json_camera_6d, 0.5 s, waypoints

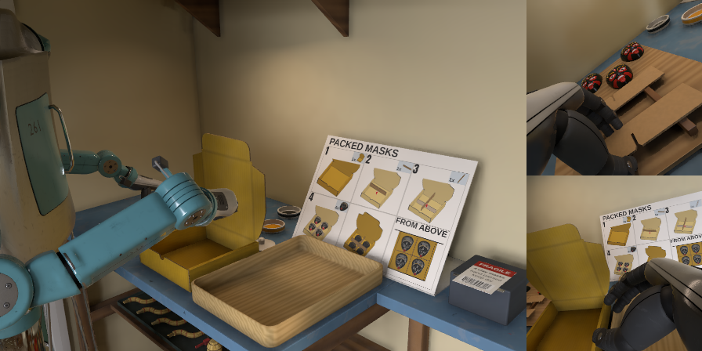R -116 77 1008, -40 36 85, 86 -17 48, 32, tips 15 23 124, 24 70 125, 7 70 125. L -306 114 1543, 23 94 26, -73 34 -59, 37, tips 15 -20 124, 21 -71 125, 4 -71 125. Base. Camera 571, -3 -96 -29
{"right": {"position": [-0.116, 0.077, 1.008], "rotation": [-0.317, -0.918, 0.239, 0.861, -0.172, 0.478], "gripper": 0.032, "thumb": [0.015, 0.023, 0.124], "index": [0.024, 0.070, 0.125], "middle": [0.007, 0.070, 0.125]}, "left": {"position": [-0.306, 0.114, 1.543], "rotation": [0.642, 0.059, -0.764, -0.732, 0.345, -0.588], "gripper": 0.037, "thumb": [0.015, -0.020, 0.124], "index": [0.021, -0.071, 0.125], "middle": [0.004, -0.071, 0.125]}, "base": [0.000, 0.000, 0.000]}

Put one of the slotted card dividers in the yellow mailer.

{"right": {"position": [-0.116, 0.077, 1.008], "rotation": [-0.316, -0.918, 0.238, 0.862, -0.173, 0.477], "gripper": 0.032, "thumb": [0.015, 0.023, 0.125], "index": [0.024, 0.070, 0.126], "middle": [0.006, 0.070, 0.125]}, "left": {"position": [-0.306, 0.114, 1.543], "rotation": [0.642, 0.058, -0.765, -0.731, 0.346, -0.588], "gripper": 0.026, "thumb": [0.015, -0.027, 0.124], "index": [0.021, -0.067, 0.125], "middle": [0.004, -0.068, 0.125]}, "base": [0.000, 0.000, 0.000]}
